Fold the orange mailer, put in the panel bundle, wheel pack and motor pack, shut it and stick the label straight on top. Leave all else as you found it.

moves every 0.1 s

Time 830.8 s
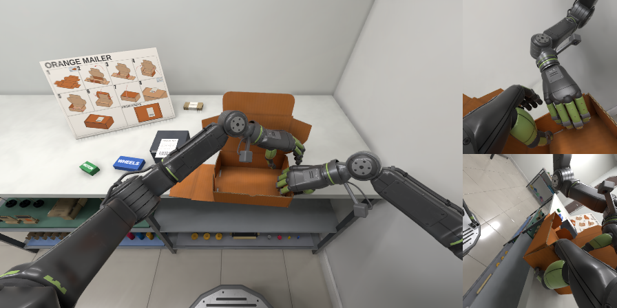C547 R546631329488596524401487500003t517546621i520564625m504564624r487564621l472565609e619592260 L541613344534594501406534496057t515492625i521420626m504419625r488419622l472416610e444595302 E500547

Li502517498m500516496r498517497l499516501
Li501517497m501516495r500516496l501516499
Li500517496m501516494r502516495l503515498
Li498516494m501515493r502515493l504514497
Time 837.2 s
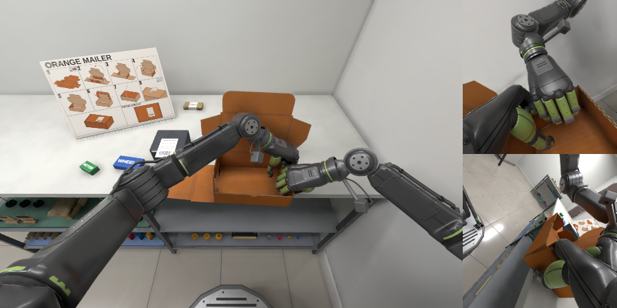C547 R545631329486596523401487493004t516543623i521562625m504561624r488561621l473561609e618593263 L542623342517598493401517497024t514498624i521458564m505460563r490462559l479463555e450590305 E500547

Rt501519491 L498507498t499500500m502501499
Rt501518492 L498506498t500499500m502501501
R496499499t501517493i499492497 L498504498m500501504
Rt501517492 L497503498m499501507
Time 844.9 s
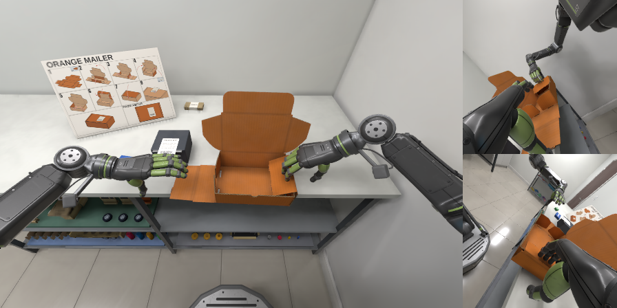C547 R553616333493600506400492504063t515509624i521588625m503587624r487585622l473587609e618587271 L452615323555583504417555494096t515537607i521370607m504370608r488369604l469375583e379591255 E500547

hold
Ri500495500m501496501
Ri500496500
hold
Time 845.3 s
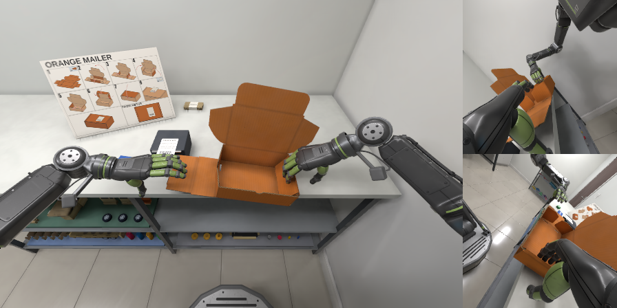C547 R553618333494600505400494504059t515509624i521583626m504583626r487585622l473587609e617587271 L452615323554584504416555494096t515537607i521370607m504370608r488369604l469375583e378591255 E500547

L502499499
hold
Rm500499499 L502499499
Ri500499500
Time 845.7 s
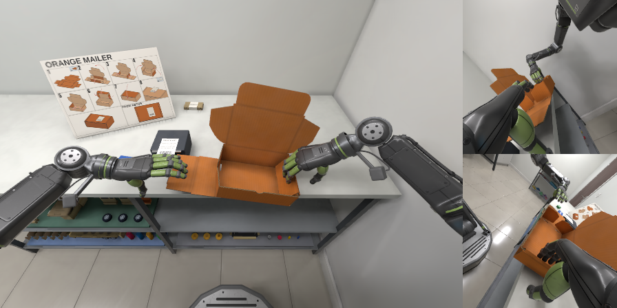C547 R553618333495600505400494504058t515509624i521583626m504583626r487585622l473587609e617587271 L452615323554584504416554494096t515537607i521370607m504370608r488369604l469375583e378591255 E500547

Rm500500499
hold
R499500499
R497500499
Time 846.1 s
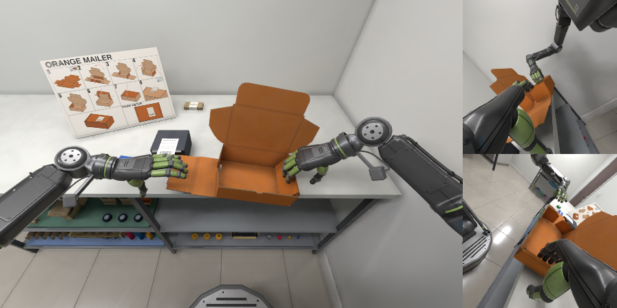C547 R553618333495600505400495504059t515509624i521583626m504584625r487585622l473587609e617587271 L452615323554584504416554494096t515537607i521370607m504370608r488369604l469375583e378591255 E500547

R495499499i501499499
R493497499
R492494499m499500501
R490489499
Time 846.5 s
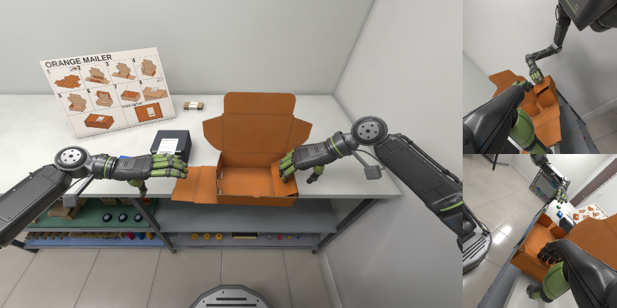C547 R550617333495600505400495504059t515509624i522582625m504583625r487585622l473587609e616588272 L452615323554584504416554494096t515537607i521370607m504370608r488369604l469375583e378591255 E500547

R486484503499502499500i500501501m500501500
R479479508496506496500i499501501
R470481510495509496500
R462490510497509498500
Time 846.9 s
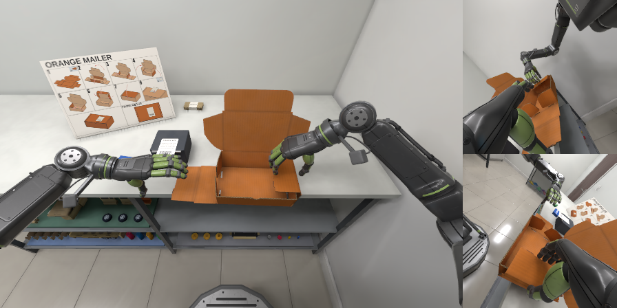C547 R541610336499600501401499513059t515509624i521583626m504584625r487585622l473587609e610586282 L452615323554584504416554494096t515537607i521370607m504370608r488369604l469375583e378591255 E500547

R464503508499508499500
R474516505500505500500
R487527502501503500500
R496537499
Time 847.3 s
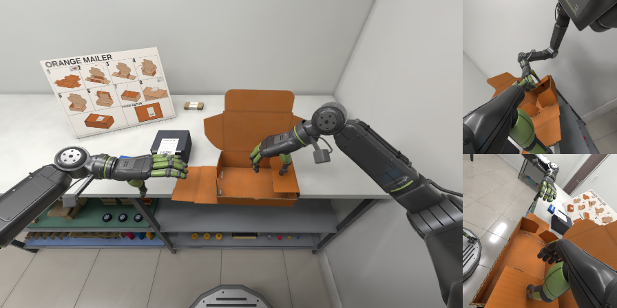C547 R529615339501600500402501521058t516511624i521583626m504584625r487585622l473587609e603590287 L452615323554584504416555494096t515537607i521370607m504370608r488369604l469375583e378591255 E500547

R502535498t499499500e502511490
R502517499t499499500
L501499499
Rt498492501
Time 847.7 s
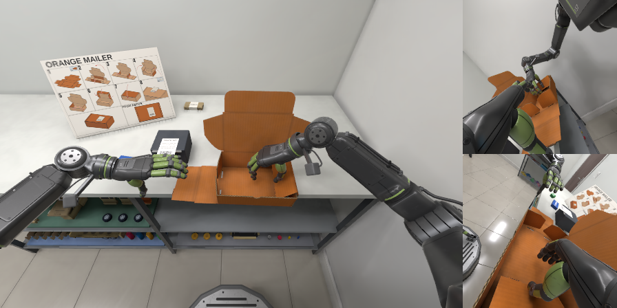C547 R528623339501600500402501521053t516515624i521583626m504584625r487585622l473587609e603593285 L452615323554584504416555494096t515537607i521370607m504370608r488369604l469375583e378591255 E500547

Rt498491501
Rt498490501 Lt505497502i500499500l501500501
Rt498489500 Lt532477510i502496498m500496500r500499500l500500501
Rt498488500 Lt558445505i503492495m500488500r498495499l499500501
Rt497487500 Lt560415486i504491493m500484498r497490496l495501501
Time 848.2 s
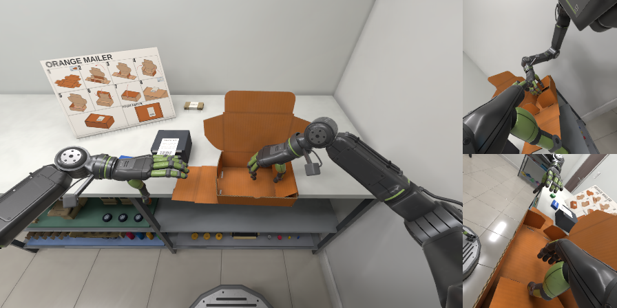C547 R528623339501600500402501521054t516515624i521583626m504584625r487585622l473587609e603593285 L452615323554584504416555494096t550513616i523365604m504363608r487367604l469375584e379591255 E500547

Rt497486500 Lt527401465i504491492m500483494r496491496l492500500
Rt497485499 Lt488415461i503495495m500491495r497493495l493501500
Rt497484499 Lt472449477m501496497l496501501
Lr499498499
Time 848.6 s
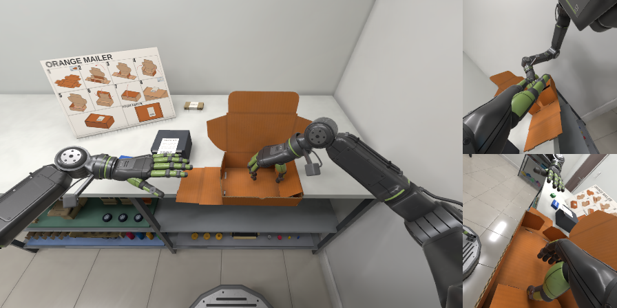C547 R529624338501600500402501521064t514505624i521583626m504584625r487585622l473587609e603593284 L452615323554584504416554494036t570403574i527357597m504347603r483356598l461376585e379591255 E500547

R503500499500500501500 Lt487494500r499499500
Rt500498500 Lt493497500m500500499
Rt501500500 Lm500501500
Rt501502500 L504500501500499500500
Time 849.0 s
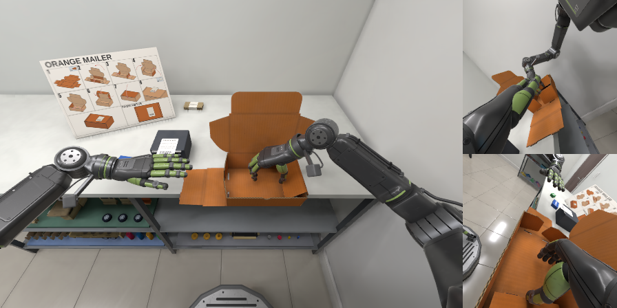C547 R529624338500600500402500521067t513501624i521583626m504584625r487585622l473587609e603593284 L452615323554584504416554494030t556396574i527357597m505347602r482355598l460377585e378591255 E500547

Rt502503500 L520506511497494501500
Rt501504500 L536512521495489502500
Rt501504500 L542514525495487502500
Rt501504500 L543514524495488501500
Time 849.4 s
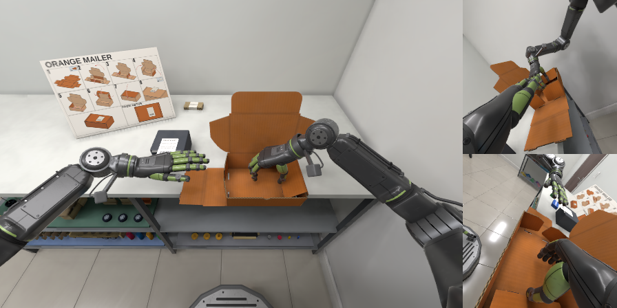C547 R529624338500600500402500521063t514505624i521583626m504584625r487585622l473587609e603593284 L462620330552585505417552482029t556396574i527357597m505347602r482355598l460377585e384596262 E500547

Rt501504500 L542514519495492500500
L541515513495496500500
L532517507496499499500
R500499499 L521518502498501499500e516509510
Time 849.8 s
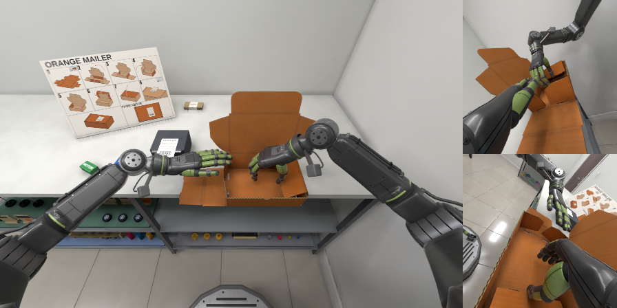C547 R529624338500600500402500521059t515510624i521583626m504584625r487585622l473587609e603593284 L481628337552586502419550470029t556396574i527357597m505347602r482355598l460377585e394603270 E500547

L511517498
L504514495500500500500
L502511491499500500500
L502509489498501500500
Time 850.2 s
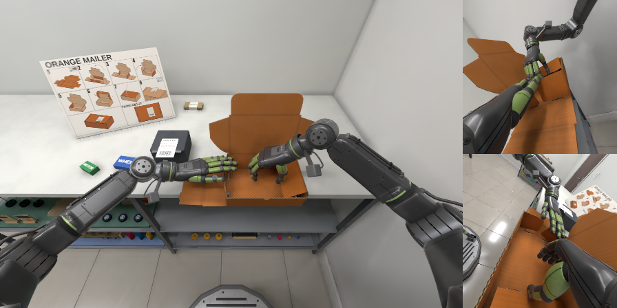C547 R529624338500600500402500521059t515510624i521583626m504584625r487585622l473587609e603593284 L484634336553585501419550470029t556396574i527357597m505347602r482352594l460377585e396605270 E500547

L501506492
Rt499499500 Lr500504505
Lr499505505
Lt504502502r499505506
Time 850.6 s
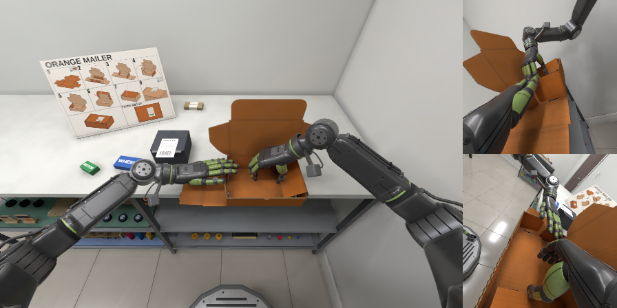C547 R529624338500600500402500521059t515510624i521583626m504584625r487585622l473587609e603593284 L485635334553585500419551470028t553394573i527357597m505347602r483353594l460377585e396606269 E500547

Rt499499501 L500503498r499505506
Lt505503502r498505505
R499497499 Lt504503502r498506506
R495485496500499500500 L500505498t505503502r498505506
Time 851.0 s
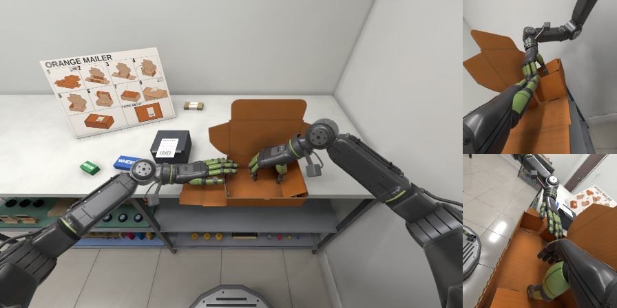C547 R529624338500600500402500521059t515510625i521583626m504584625r487585622l473587609e603593284 L485635334554584500419551470028t553395574i527357597m505347602r483354596l460377585e396606269 E500547

R490473491500497500500 Lr498504504
R489467482501495500500t500500499 Lt506504502r498505506
R489467473501494500500 L499506497r497505506
R487478463501496500500 Lr497506506
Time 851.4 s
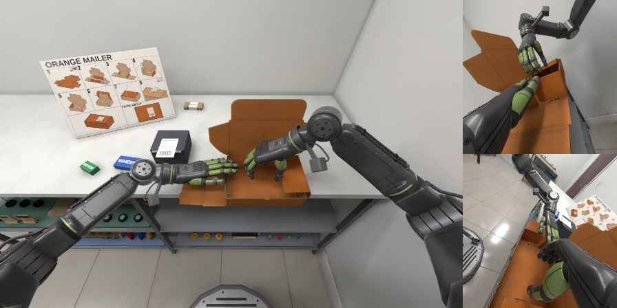C547 R524611331500600501401500515059t515510624i521583626m504584625r487585622l473587609e603589287 L485635335554584500420551470029t554395573i527357597m505347602r483354596l460377585e397606269 E500547

R484491455501499500500 Lt503503503r497506507
R483498451501501500500 Lt504503503
R483499451502502500500
R484503456503501499500 Lt504503504
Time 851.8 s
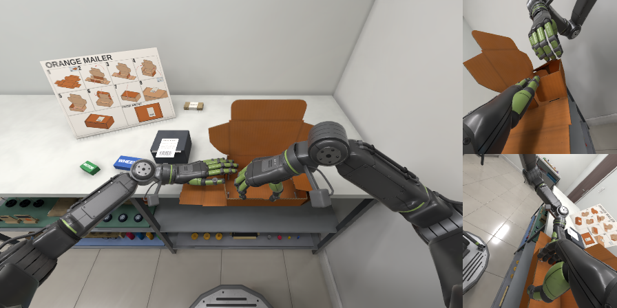C547 R517609311500600504401500516059t515510624i521583626m504584625r487585622l473587609e605591284 L485634335554584500420552470029t555396573i527357597m505347602r483354596l460377585e397606269 E500547

R485511464505501499500
R488525479508501499500 L500507498t505504504
R491536492511500498500 Lt505505504r497506506
R495534501511500498500
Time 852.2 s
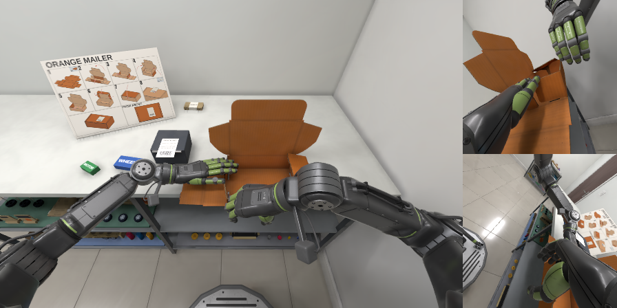C547 R512617301503599514401500517059t515510624i521583626m504584625r487585622l473587609e603598280 L485634335554584500420552470029t555396574i527357597m505347602r483355597l460377585e397606270 E500547

R497524507508500499500 Lt503504504r497506506
R499513511505500499500 Lt504504503
R500506513504500500500 Lt505504503
R501502509502500500500
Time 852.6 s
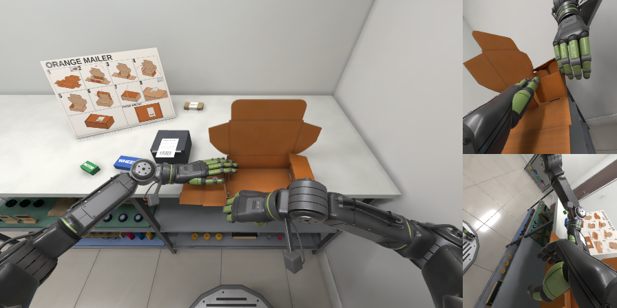C547 R510626306504597525401500516059t515510624i521583626m504584625r487585622l474586609e603601277 L485634335554584500420552470029t553396575i527357597m505347602r482356598l460377585e397606270 E500547

R501500504l498500500 Lt505504503
Lt505503502
Rl498500500 L500506498499500502500
Rl498500500 Lt504502501
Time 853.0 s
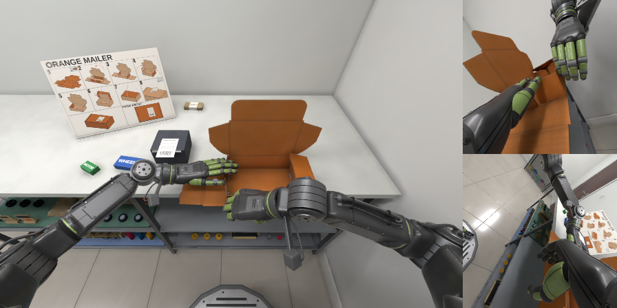C547 R511626307504597525401500516059t515510624i521583626m504584625r487585622l474586609e603601278 L485635335554584500420552470031t557397576i527357597m505347602r482355597l460377585e397606269 E500547

Rl497500500 L500506498498499502500t503503502
L502506496498494503500
L505506494499488503500t502502501
L507506493499484502500t504501500
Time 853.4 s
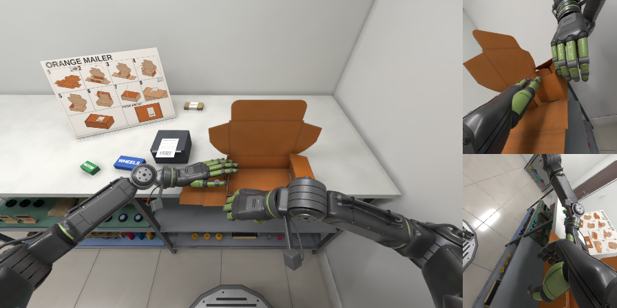C547 R511626307504597525401500516059t515510624i521583626m504584625r487585622l472586609e603601278 L486635334554584506423552463031t558398576i527357597m505347602r482355597l460377585e395606267 E500547

L507506493499484502500t500499500
L504506496502489503500r498506507
R501496500 L502507500504493505500t499500500e497498498
R503479497495500501500 L500507501503496504500t501501501
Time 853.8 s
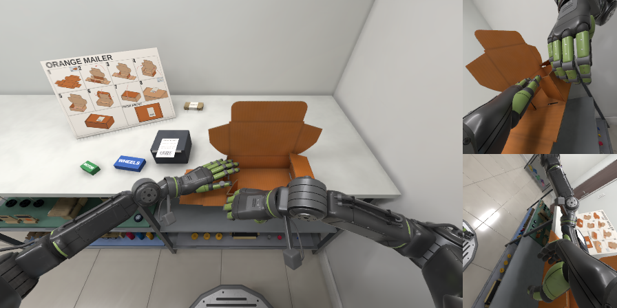C547 R511626307504597525401500516059t515510624i521583626m504584625r487585622l471586609e603601278 L488635333550585519429552452030t558397574i527357597m505347602r482355597l460377585e392605264 E500547

R506462495490500502500l501500500 Lt499501502
R510457498490499503500
R516462504492499504500 Lt498501502
R526476516496500507500 Lt499501502r499505505
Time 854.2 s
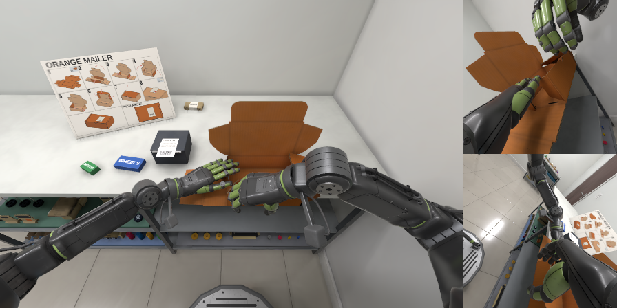C547 R515610306500599513401498516059t515510624i521583626m504584625r487585622l472587609e606592283 L488636333549584522430553453030t557396574i527357597m505347602r482355598l460377585e392605263 E500547

R535487528499500509500
R540493534501499510500 Lt497500503
R540494535502499511500 Lt500501503
R539495533502500511500 Lt499501502r499504504
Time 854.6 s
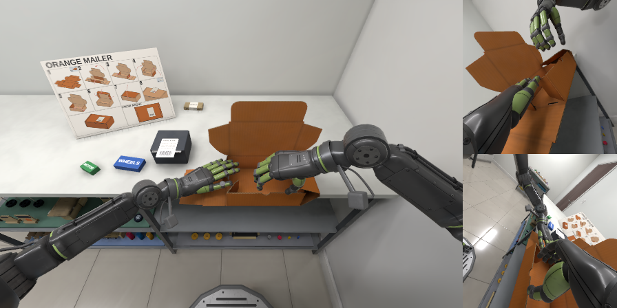C547 R530605319485598513403483514059t515510624i521583626m504584625r487585622l472586609e618586271 L488636333549584521430553453029t556396574i527357597m505347602r482356599l460377585e391605263 E500547

R539496530502500512500
R539499525503499513500 Lt500502503r499503504
R539500522505499514500 L499504500498500502500t501500500
R538501519506499515500 Lt500499499r499505506
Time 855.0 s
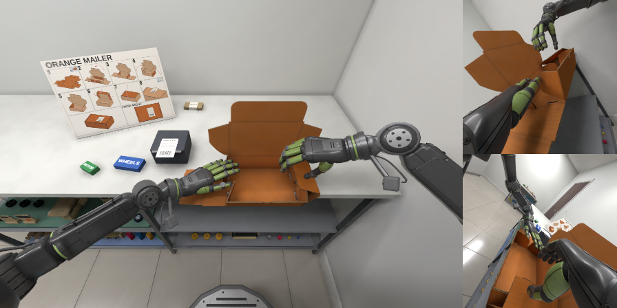C547 R545604330468593516407466513059t515510624i521583626m504584625r487585622l472586609e623585261 L488636333549585521429553453031t556397576i527357597m505347602r482353596l460377585e391605263 E500547

R536503517505499516500 Lt500499498
R531508515505499516500 Lr499507507
R523514512505498516500
R512524509504498516500
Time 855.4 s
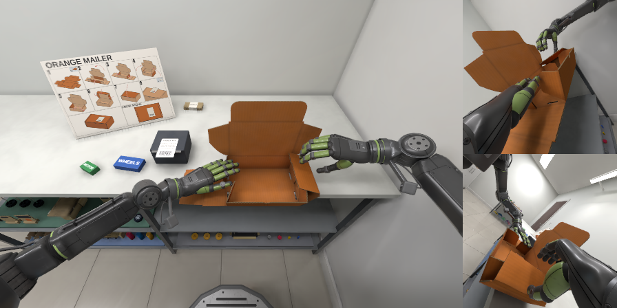C547 R560607338443579523420440507059t515510624i521583626m504584625r487585622l472586609e620592257 L488636333548585522429552453029t556396574i527357597m505347602r482355597l460377585e391605263 E500547

R503529506504498515500
R498520502503498509500 Lr499506506
R498506500 Lr499506507
hold
